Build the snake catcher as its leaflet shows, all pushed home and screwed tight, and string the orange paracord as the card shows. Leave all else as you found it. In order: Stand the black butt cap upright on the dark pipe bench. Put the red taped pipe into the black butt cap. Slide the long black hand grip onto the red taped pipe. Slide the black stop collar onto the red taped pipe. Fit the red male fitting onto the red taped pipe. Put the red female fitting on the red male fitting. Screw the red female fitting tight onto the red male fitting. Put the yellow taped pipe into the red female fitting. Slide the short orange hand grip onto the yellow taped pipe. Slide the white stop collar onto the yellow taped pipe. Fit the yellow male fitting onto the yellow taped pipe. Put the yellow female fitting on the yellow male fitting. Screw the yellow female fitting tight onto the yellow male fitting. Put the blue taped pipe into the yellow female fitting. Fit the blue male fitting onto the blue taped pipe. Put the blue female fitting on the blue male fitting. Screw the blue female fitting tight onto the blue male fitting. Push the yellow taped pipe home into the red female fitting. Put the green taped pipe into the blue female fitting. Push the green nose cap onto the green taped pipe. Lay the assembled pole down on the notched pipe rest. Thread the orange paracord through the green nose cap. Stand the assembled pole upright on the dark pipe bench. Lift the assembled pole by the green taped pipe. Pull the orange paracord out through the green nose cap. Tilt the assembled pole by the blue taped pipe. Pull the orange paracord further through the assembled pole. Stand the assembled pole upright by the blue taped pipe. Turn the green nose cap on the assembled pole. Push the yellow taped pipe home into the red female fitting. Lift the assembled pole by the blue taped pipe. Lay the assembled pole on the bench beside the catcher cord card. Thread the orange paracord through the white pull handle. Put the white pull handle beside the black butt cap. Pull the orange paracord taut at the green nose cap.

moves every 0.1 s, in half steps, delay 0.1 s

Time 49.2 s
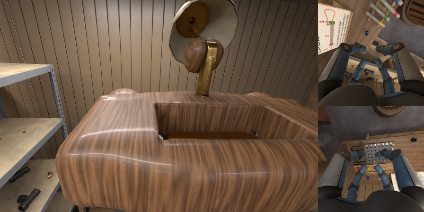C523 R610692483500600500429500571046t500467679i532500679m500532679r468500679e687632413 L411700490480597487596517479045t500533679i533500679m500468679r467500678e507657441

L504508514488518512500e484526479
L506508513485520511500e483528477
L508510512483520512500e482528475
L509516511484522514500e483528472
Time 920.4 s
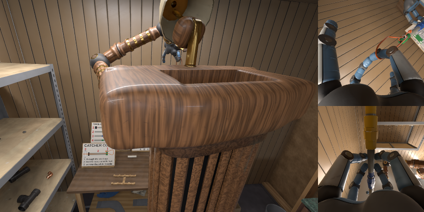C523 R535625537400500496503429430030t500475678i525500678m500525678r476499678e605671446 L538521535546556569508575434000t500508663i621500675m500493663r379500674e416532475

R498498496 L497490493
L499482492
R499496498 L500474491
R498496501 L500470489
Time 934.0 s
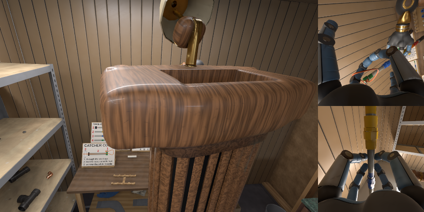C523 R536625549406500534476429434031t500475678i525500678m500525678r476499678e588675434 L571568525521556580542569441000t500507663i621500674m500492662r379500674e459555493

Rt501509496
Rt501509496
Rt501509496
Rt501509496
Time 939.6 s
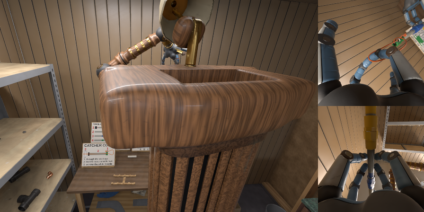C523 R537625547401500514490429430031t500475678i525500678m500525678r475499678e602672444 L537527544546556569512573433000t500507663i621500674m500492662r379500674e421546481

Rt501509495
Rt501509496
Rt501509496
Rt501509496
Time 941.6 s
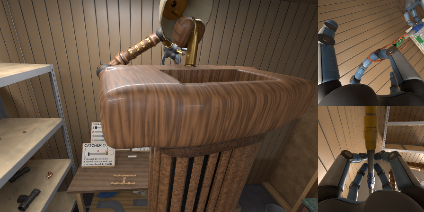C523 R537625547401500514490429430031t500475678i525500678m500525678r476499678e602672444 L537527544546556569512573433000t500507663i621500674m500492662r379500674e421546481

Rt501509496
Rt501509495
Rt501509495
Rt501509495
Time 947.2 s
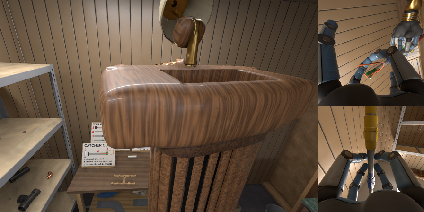C523 R536625549406500534476429434031t500475678i525500678m500525678r476499678e588675434 L562563531521556580542569441000t500507663i621500674m500492662r379500674e451557492

Rt501509495
Rt501509495
Rt501509495
Rt501509496m493490495
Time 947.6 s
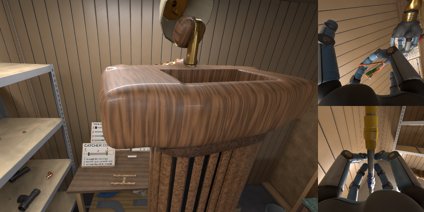C523 R537625549406500534476429434030t500475678i525500678m500525678r476499678e588675434 L562563531521556580542569441000t500507663i621500674m500492662r379500674e451557492

Rt501509496
Rt501509496
Rt501509496
Rt501509496
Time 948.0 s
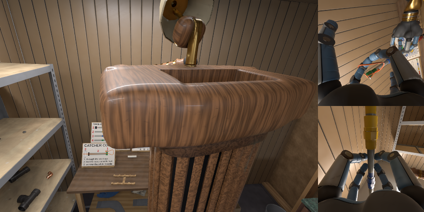C523 R537625549406500534476429434030t500475678i525500678m500525678r476499678e588675434 L562563531521556580542569441000t500507663i621500674m500492662r379500674e451557492

Rt501509495
Rt501509495
Rt501509495
Rt501509496
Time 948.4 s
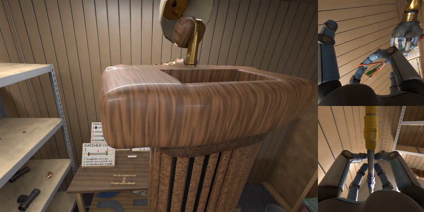C523 R537625549406500534476429434030t500475678i525500678m500525678r476499678e588675434 L562563531521556580542569441000t500507663i621500674m500492662r379500674e451557492

Rt501509496
Rt501509496
Rt501509496
Rt501509496
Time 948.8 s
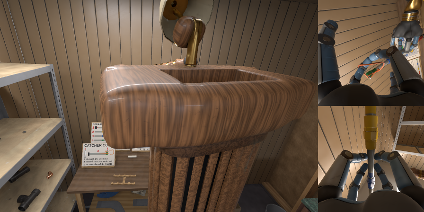C523 R537625549406500534476429434031t500475678i525500678m500525678r476499678e588675434 L562563531521556580542569441000t500507663i621500674m500492662r379500674e451557492

Rt501509496
Rt501509495
Rt501509495
Rt501509495
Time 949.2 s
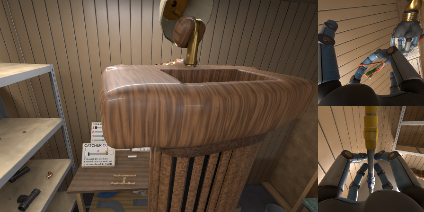C523 R537625549406500534476429434030t500475678i525500678m500525678r476499678e588675434 L562563531521556580542569441000t500507663i621500674m500492662r379500674e451557492

Rt501509496
Rt501509496
Rt501509496
Rt501509496
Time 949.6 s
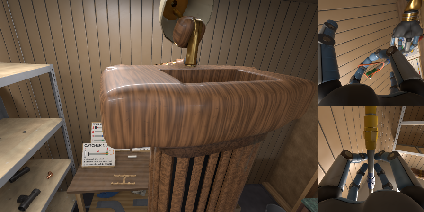C523 R537625549406500534476429434030t500475678i525500678m500525678r476499678e588675434 L562563531521556580542569441000t500507663i621500674m500492662r379500674e451557492

Rt501509496
Rt501509495
Rt501509495
Rt501509495
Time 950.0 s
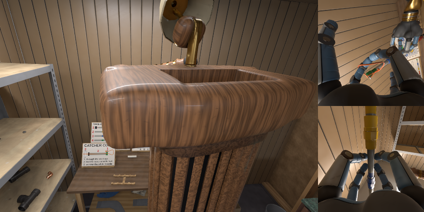C523 R537625549406500534476429434030t500475678i525500678m500525678r476499678e588675434 L562563531521556580542569441000t500507663i621500674m500492662r379500674e451557492

Rt501509496
Rt501509496
Rt501509496
Rt501509496
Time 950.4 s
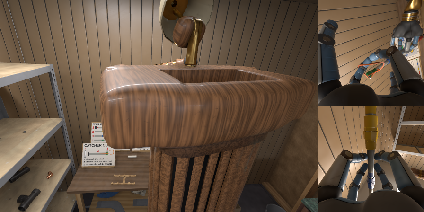C523 R537625549406500534476429434030t500475678i525500678m500525678r476499678e588675434 L562563531521556580542569441000t500507663i621500674m500492662r379500674e451557492

Rt501509496
Rt501509496
Rt501509495
Rt501509495
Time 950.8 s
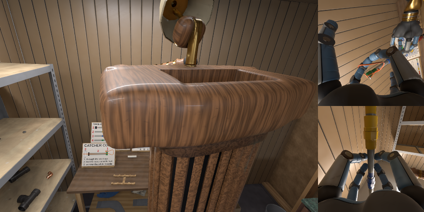C523 R537625549406500534476429434030t500475678i525500678m500525678r476499678e588675434 L562563531521556580542569441000t500507663i621500674m500492662r379500674e451557492

Rt501509495
Rt501509496
Rt501509496
Rt501509496
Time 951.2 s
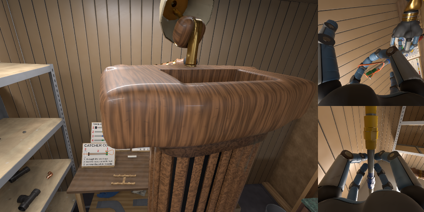C523 R537625549406500534476429434030t500475678i525500678m500525678r476499678e588675434 L562563531521556580542569441000t500507663i621500674m500492662r379500674e451557492

Rt501509496
Rt501509496
Rt501509496
Rt501509495
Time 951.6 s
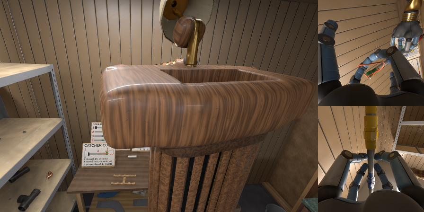C523 R537625549406500534476429434030t500475678i525500678m500525678r476499678e588675434 L562563531521556580542569441000t500507663i621500674m500492662r379500674e451557492

Rt501509495
Rt501509495
Rt501509496
Rt501509496
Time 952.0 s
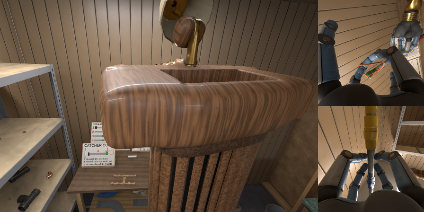C523 R537625549406500534476429434030t500475678i525500678m500525678r476499678e588675434 L562563531521556580542569441000t500507663i621500674m500492662r379500674e451557492

Rt501509496
Rt501509496
Rt501509496
Rt501509495
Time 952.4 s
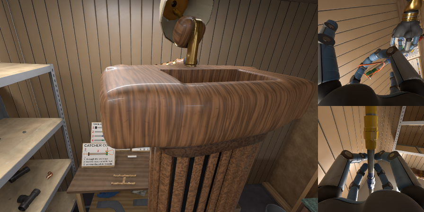C523 R537625549406500534476429434030t500475678i525500678m500525678r476499678e588675434 L562563531521556580542569441000t500507663i621500674m500492662r379500674e451557492

Rt501509495
Rt501509495
Rt501509496
Rt501509496
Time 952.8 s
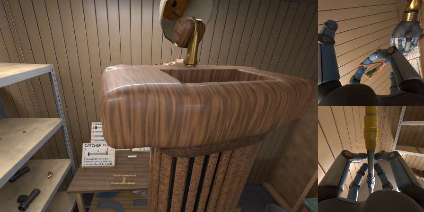C523 R537625549406500534476429434030t500475678i525500678m500525678r476499678e588675434 L562563531521556580542569441000t500507663i621500674m500492662r379500674e451557492

Rt501509496
Rt501509496
Rt501509496
Rt501509496
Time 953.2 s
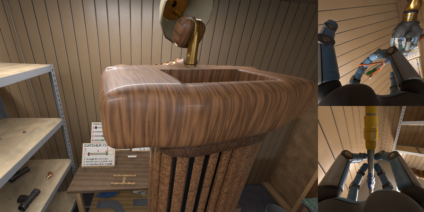C523 R537625549406500534476429434030t500475678i525500678m500525678r476499678e588675434 L562563531521556580542569441000t500507663i621500674m500492662r379500674e451557492

Rt501509495
Rt501509495
Rt501509495
Rt501509496
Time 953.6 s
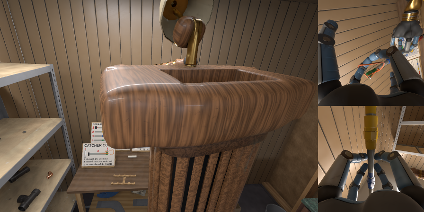C523 R537625549406500534476429434030t500475678i525500678m500525678r476499678e588675434 L562563531521556580542569441000t500507663i621500674m500492662r379500674e451557492

Rt501509496
Rt501509496
Rt501509496
Rt501509496
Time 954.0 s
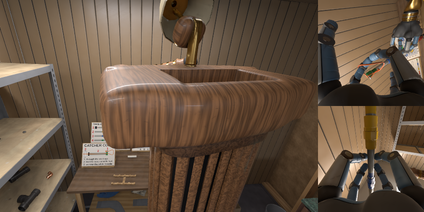C523 R537625549406500534476429434030t500475678i525500678m500525678r476499678e588675434 L562563531521556580542569441000t500507663i621500674m500492662r379500674e451557492

Rt501509496
Rt501509495
Rt501509495
Rt501509495
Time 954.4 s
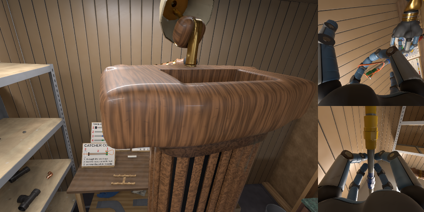C523 R537625549406500534476429434030t500475678i525500678m500525678r476499678e588675434 L562563531521556580542569441000t500507663i621500674m500492662r379500674e451557492

R498498496500498500500t501509496 L499510492
R498498496500496500500t501509496 L497528488501502497500
R498496496500494500500t501509496 L492552486500504496500e468544497
R498496496502494499500t501509496 L483574490499506492500e452564491
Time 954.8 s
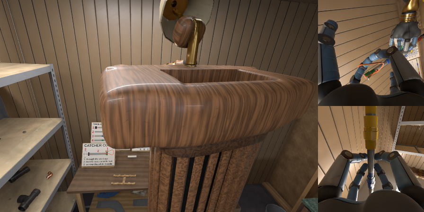C523 R537625549406500533477429433030t500475678i525500678m500525678r476499678e589675435 L562566530522555580542569441000t500507663i621500674m500492662r379500674e450559492

R498496496502492499500t501509496 L470578502500506489500e438576484
R498496496500490500500t501509496 L463572516500508489500e426576476
R499496498500492500500t501509495 L466552522500508491500
R498498496501494502500t501509495 L475534522500506491500
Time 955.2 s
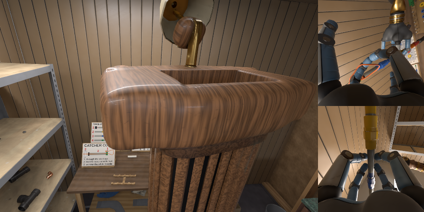C523 R537625549404500527481429432031t500475678i525500678m500525678r476499678e595674439 L557582532530554579544565438000t500507663i621500674m500492662r379500674e438574489

R500498496501496502500t501509495 L488520512499504492500
R500496496500498500500t501509496 L499512498499502494500
R500496496500498500500t501509496 L509514490
Rt501509496 L513520485501500497500
